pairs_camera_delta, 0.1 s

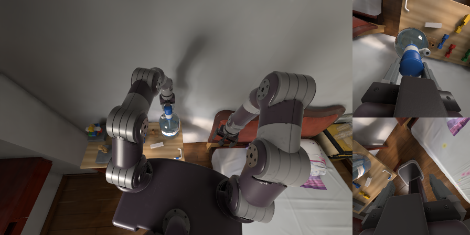R 274 138 753, 0 55 84, 86 43 -29, 94. L -56 -65 888, 0 54 84, -99 10 -6, 56. Base. Camera 1795, 0 -54 -84

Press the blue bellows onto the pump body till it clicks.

R: position x=+0 y=+1 z=+0 | L: position x=+0 y=-2 z=-1 rotation rx=+0.1 ry=+0.0 rz=-0.2 grip=-10 | base forward=+0 left=+0 turn_left=+0.0
